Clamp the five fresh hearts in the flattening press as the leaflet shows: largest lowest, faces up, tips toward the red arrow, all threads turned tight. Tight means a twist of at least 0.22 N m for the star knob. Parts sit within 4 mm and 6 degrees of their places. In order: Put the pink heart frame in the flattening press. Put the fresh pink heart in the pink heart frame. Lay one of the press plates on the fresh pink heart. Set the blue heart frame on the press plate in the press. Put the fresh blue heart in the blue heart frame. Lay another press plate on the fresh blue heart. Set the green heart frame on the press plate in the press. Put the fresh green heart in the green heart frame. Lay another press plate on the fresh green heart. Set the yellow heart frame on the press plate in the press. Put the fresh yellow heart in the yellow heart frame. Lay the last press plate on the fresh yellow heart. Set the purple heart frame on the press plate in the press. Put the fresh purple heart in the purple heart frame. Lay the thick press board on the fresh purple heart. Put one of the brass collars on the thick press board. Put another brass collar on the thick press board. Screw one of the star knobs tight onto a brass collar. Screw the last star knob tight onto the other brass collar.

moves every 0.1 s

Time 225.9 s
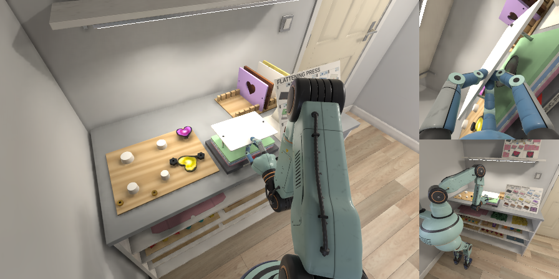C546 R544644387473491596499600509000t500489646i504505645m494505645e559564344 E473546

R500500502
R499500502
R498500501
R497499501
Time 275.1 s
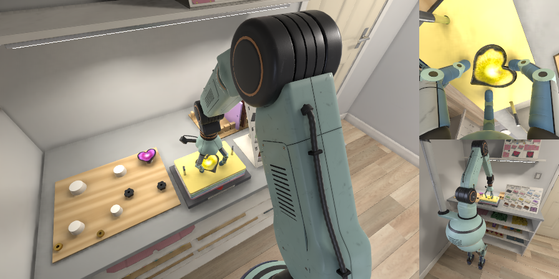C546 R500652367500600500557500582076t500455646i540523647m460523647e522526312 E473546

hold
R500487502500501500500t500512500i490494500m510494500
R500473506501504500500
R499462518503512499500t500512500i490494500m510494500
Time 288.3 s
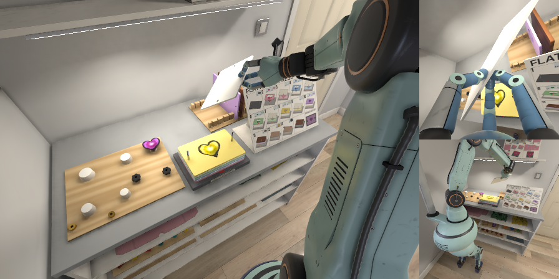C546 R530585409434550555557582494000t500490646i504505646m495505646e550516299 E473546

B483536500
B483535500
B484534500
B485532500
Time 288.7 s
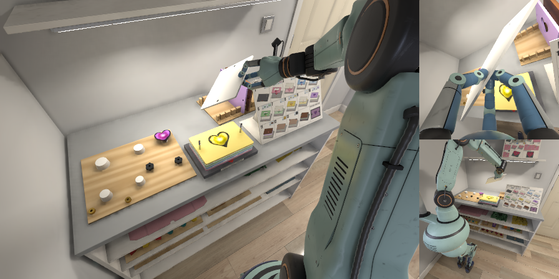C546 R530585409434550555557582494000t500490646i505505646m495505646e550516300 E473546

B486530500
B487528500
B488525500
B489523500
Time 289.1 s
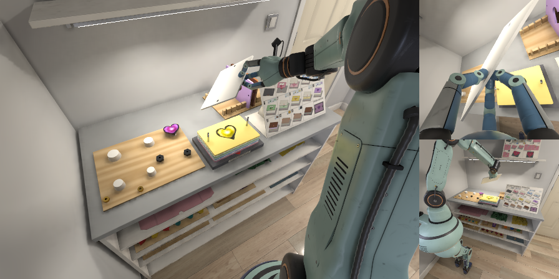C546 R530585409434550555557582494000t500490646i505505646m495505646e549516298 E473546

B490520500
B491517500
B493515500
R501500500 B495512500
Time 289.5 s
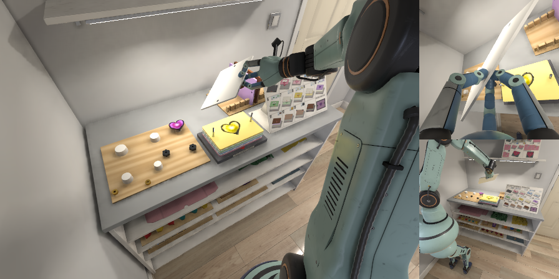C546 R530585409434550555557582494000t500490646i505505646m495505646e550516299 E473546

B496509500
B497505501
hold
hold
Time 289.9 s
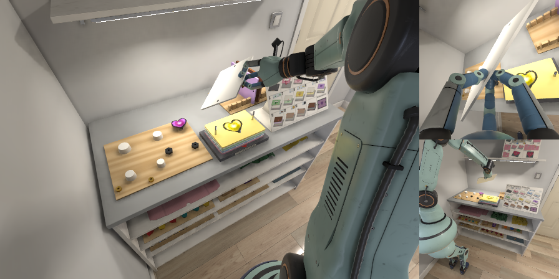C546 R530585409434550556557582494000t500490646i504505646m495505646e550516300 E473546

hold
hold
hold
hold
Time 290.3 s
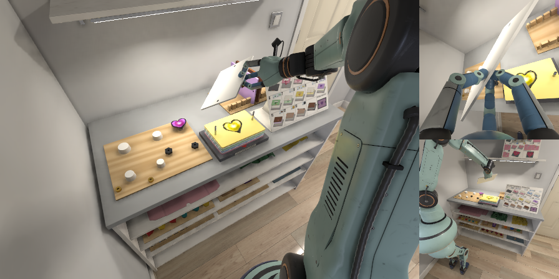C546 R530586409434550555557582494000t500490646i505505646m495505646e550516299 E473546

hold
hold
R501510499502503504500
R503523497503507509500
R506535496504511513500
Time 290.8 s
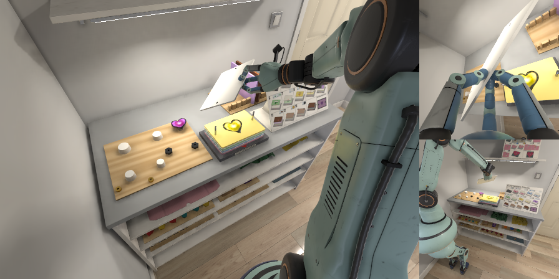C546 R530590409433545560551586493000t500490646i505505646m495505646e551516300 E473546

R507543496506514516500
R507546496507515517500i471481472
R507548496508516517500
R506547496510516516500
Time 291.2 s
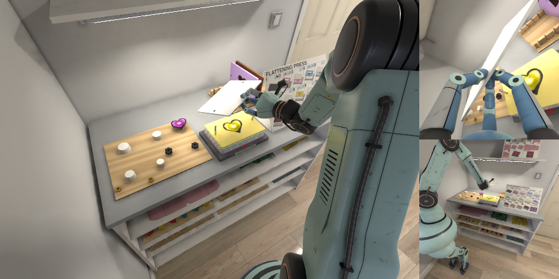C546 R534609407441522577527596493000t500490646i505505646m495505646e554524313 E473546

R506547496511517515500
R507547497512517514500
R506545497511515513500
R504540497508511509500
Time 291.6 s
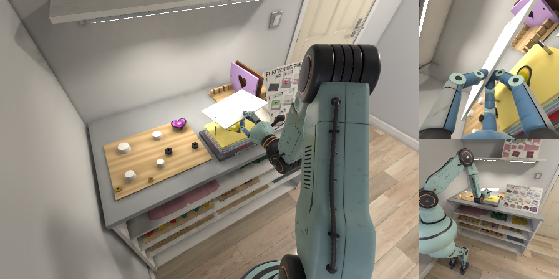C546 R537627406457500590508600503000t500490646i505505646m495505646e555545334 E473546

R502531498505506505500
R500517499
R500505500501501501500
hold
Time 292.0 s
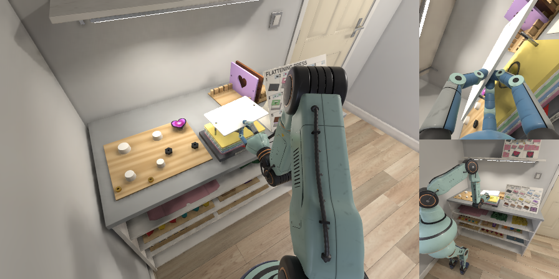C546 R538638406465492593502600509000t500490646i505505646m495505646e554556341 E473546

hold
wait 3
R499499500
hold
hold
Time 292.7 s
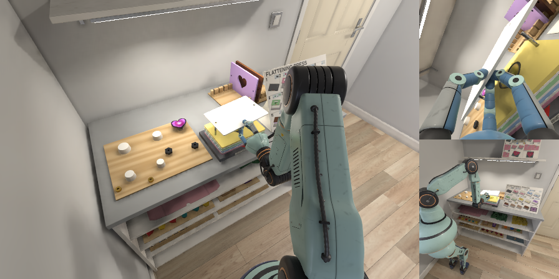C546 R537637406465492593502600509000t500490646i505505646m495505646e553556341 E473546

hold
R499504498500501502500
R499509497500502504500
R498510498500502504500
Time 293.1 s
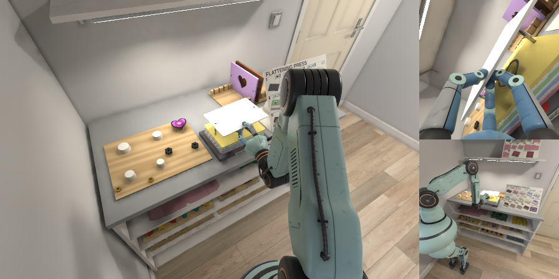C546 R537640405467492594499600508000t500490646i505505646m495505646e553558342 E473546

R498509498500502504500
hold
R500501499500500501500
hold
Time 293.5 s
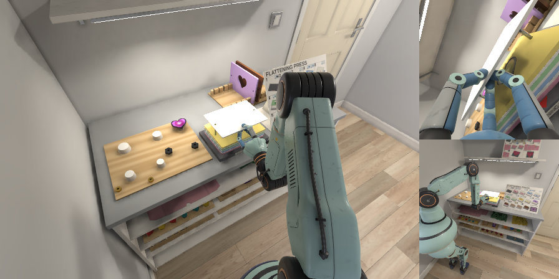C546 R537642404468491594496600508000t500490646i505505646m495505646e552560343 E473546

R500500500
hold
R500501501
R500501501500500501500
R500502500
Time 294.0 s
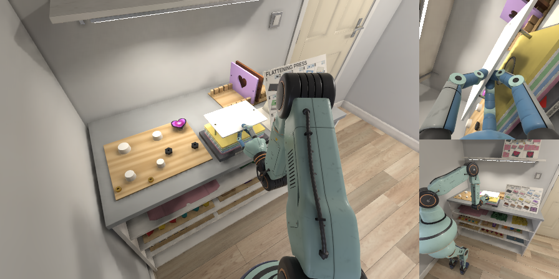C546 R537642405468492594495600507000t500490646i505505646m495505646e552561343 E473546

R500503500
R500504500
R500504500
R500503500
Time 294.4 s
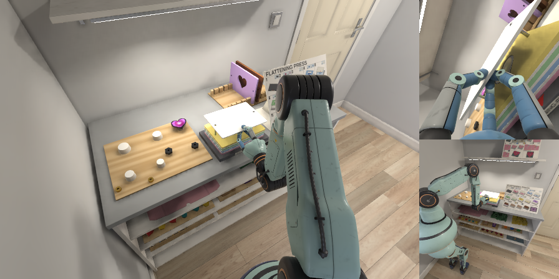C546 R537644405468492595495600507000t500490646i504505646m495505646e552562344 E473546

hold
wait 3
R499499500
R498499500
R498500500
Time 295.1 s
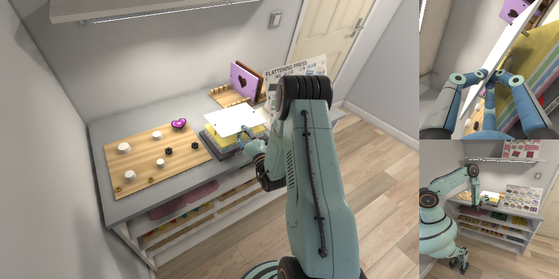C546 R536644405468492595495600507000t500490646i504505646m495505646e551563344 E473546

R499500499
R500500497
hold
R501500498
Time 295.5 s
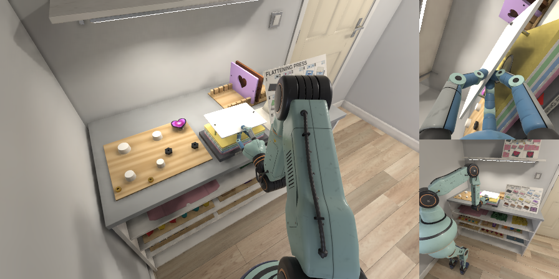C546 R536644404469492595495600507000t500490646i504505646m495505646e551563344 E473546

R502500499
R502500500
R500499502
R499499502
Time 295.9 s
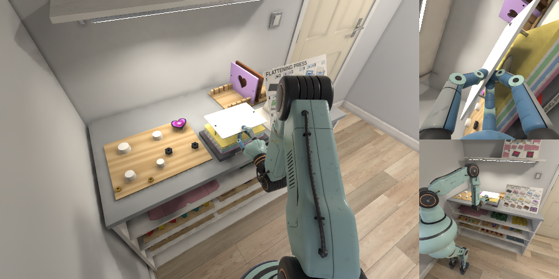C546 R537644405468492594495600507000t500490646i504505646m495505646e552563344 E473546

R498499501
R497500501
R498500500
R499500500
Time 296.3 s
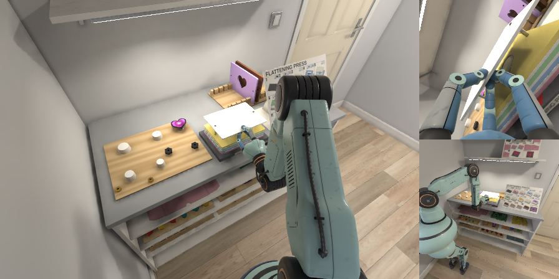C546 R537644405469492595495600507000t500490646i505505646m495505646e551563344 E473546

hold
R499499500
hold
hold
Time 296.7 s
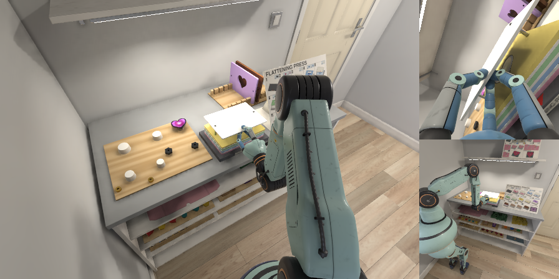C546 R537644405468492595495600507000t500490646i505505646m495505646e551563344 E473546

R500504500497500497500
R501507500493499494500
R501506500491499493500
R500503501491500494500
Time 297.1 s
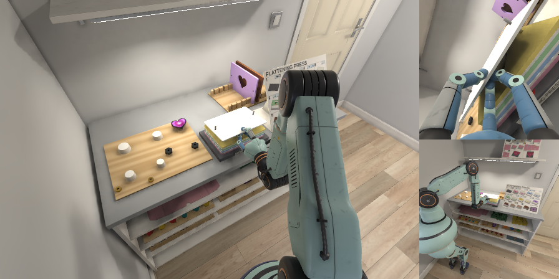C546 R537647405467504594504600497000t500490646i504505646m495505646e552559342 E473546

R500503501494501496500m529481472
R500505501497500498500
R500504501
hold
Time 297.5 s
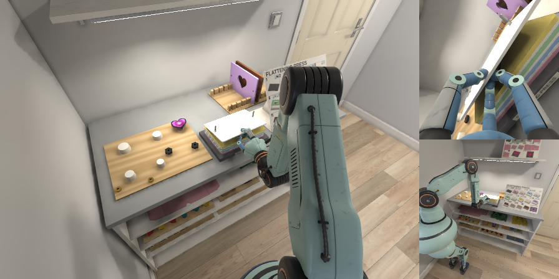C546 R537649405468509594507599492000t500490646i504505646m495505646e552556341 E473546

hold
hold
R500500499t500523485i474483476m526483476
R501500498t500510493i489491489m512491489
R502500495t500494499i507502499m493502499
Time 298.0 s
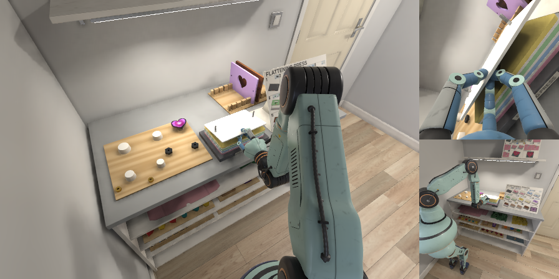C546 R537649404468509594507599492001t500490646i505505646m495505646e552556341 E473546

R503501492t500488501i514506501m486506501
R505503489t500488501m487506502
R505503488i512505502m489505502
R505502487t500498500i508503501m494503501
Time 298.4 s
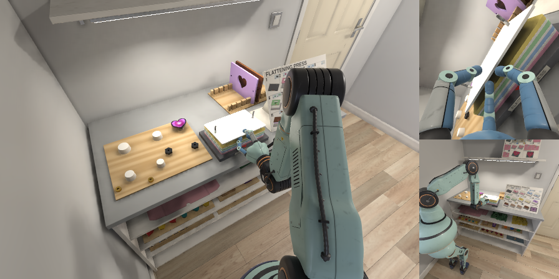C546 R539650400468509594506600492028t500477647i519511647m481512647e554557342 E473546

R506500486499499499500i503501500m496501501
R503494494498495494500i499500500
R497488506498490487500i498499500m500499500
R490484519496485480500m502499500
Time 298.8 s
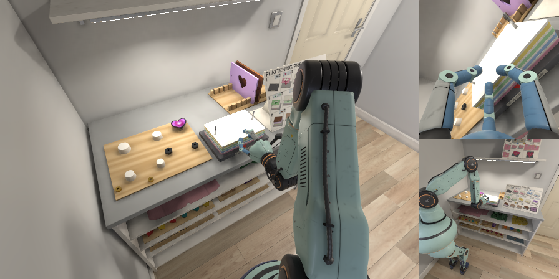C546 R539647399460517590521597491030t500478647i519511647m479512647e557552338 E473546

R485482529495481475500m502499499
R483480532495480473500
R484481531494480473500
R485481530494480473500
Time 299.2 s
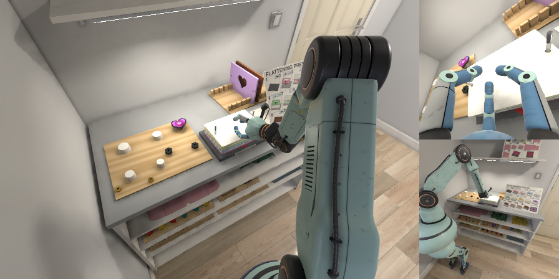C546 R531639413446542573559580497028t500478647i519511647m481511646e554537328 E473546

R487482528494481474500
R488484526495483476500
R489487523496485479500
R489488520496487482500
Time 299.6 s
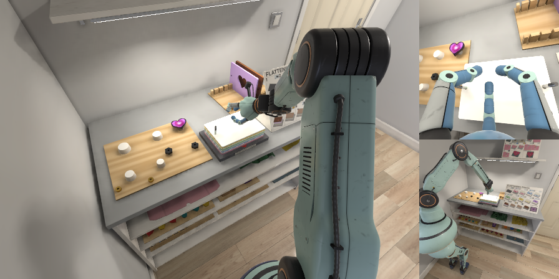C546 R526633423449565556582556511028t500478647i519511647m481511646e549534325 E473546

R490489518497488483500
R489490517497488484500
R489490518497487483500
R488488520496487482500
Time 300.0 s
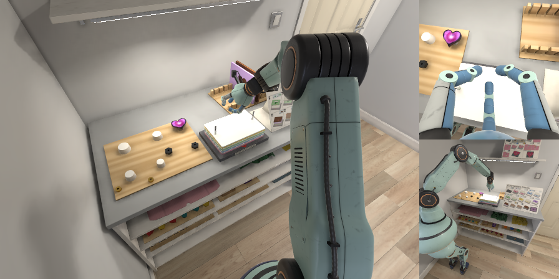C546 R521629431458580543590534526028t500478647i519511647m481511646e544536327 E473546

R487488521496487482500
R487488522497486481500
R488489522497486482500
R489489520497488484500
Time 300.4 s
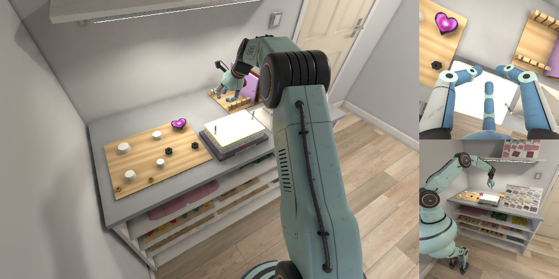C546 R516624440473591531589511543028t500478647i519511647m481511646e538546335 E473546

R490490517498491486500
R493493513499493490500
R495495509499495493500
R498497505
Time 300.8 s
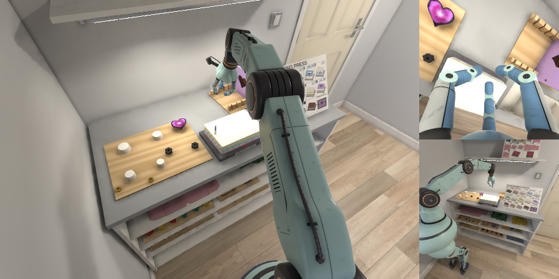C546 R514621445484595527586500552028t500478647i519511647m481511646e534559342 E473546

hold
R499500500
hold
hold
hold
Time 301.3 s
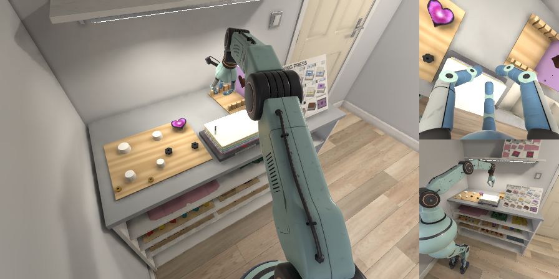C546 R514621445484595527586500551028t500478647i519511647m481511646e534559342 E473546

B501499500
B502496500
B505491500
B507486500
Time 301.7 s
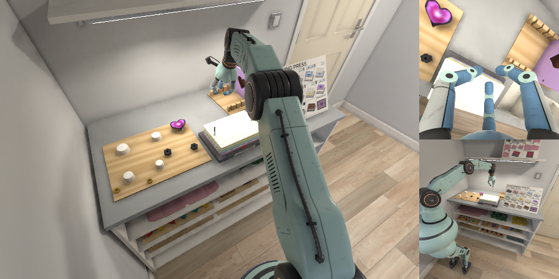C546 R514621446484595527586500551028t500478647i519511647m481511646e534559343 E473546

B510482500
B512478500
B514475500
B515471500
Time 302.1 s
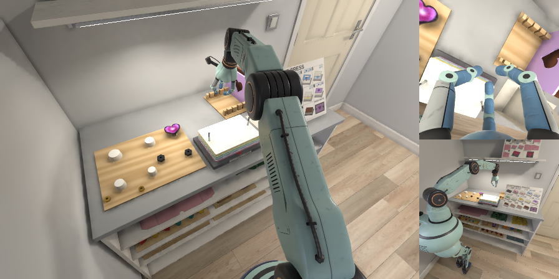C546 R514621446484595527586500551028t500478647i519511647m481511646e534559342 E473546

B517469500
B519467500
B519465500
B519463500
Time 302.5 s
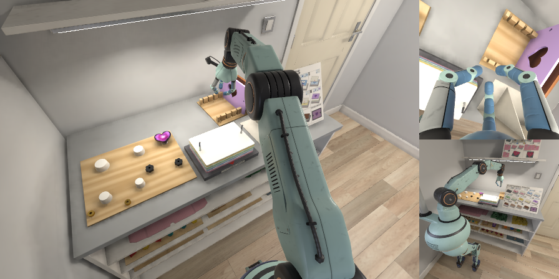C546 R514621445484595527586500551028t500478647i519511647m481511646e533559340 E473546

B520463500
B521463500
B520464500
B519465499
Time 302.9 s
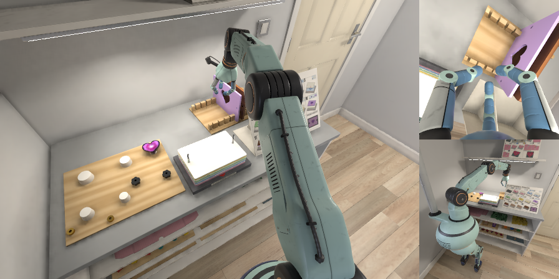C546 R514621445484595527586500551028t500478647i519511647m481511646e534559342 E473546

B518466499
B517469500
B515472500
B514475500
